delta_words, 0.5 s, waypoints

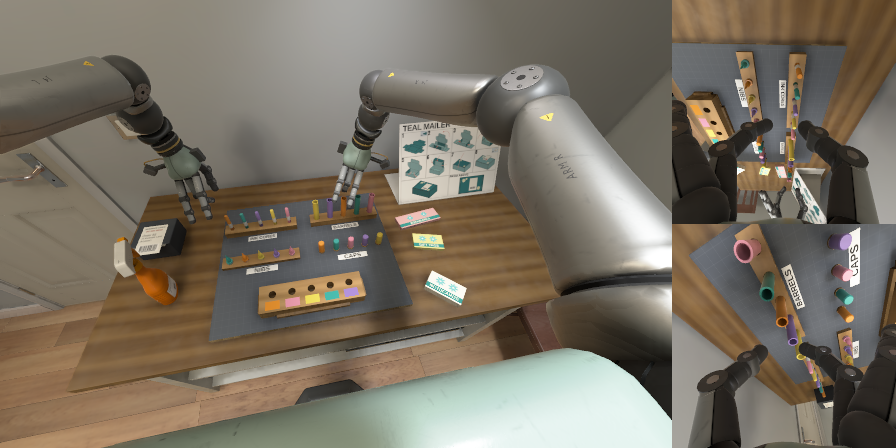R 32 517 588, -26 96 1, -16 -4 -99, 35, tips 0 -28 145, 23 102 129, 0 25 146, -23 102 129. L -347 469 491, 23 97 3, -11 0 99, 29, tips 0 26 145, 23 -102 129, 0 -21 146, -23 -102 129. Base. Camera 713, 0 78 63, 100 0 0

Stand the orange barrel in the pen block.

R left 1 open 1t500501500i500500500m500501500r500500500 L left 26 down 53 away 33 tipnear 2 ccw 23 tipright 3 close 1t500498500i500499499m500499500r500499499 B500500500
